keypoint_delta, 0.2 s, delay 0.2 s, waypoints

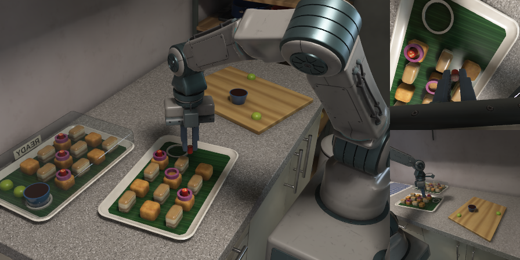R -13 595 875, 1 100 1, 99 -1 12, 13. Camera 682, 0 53 85, 100 0 0

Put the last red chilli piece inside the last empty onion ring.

R458510452504500500495500500
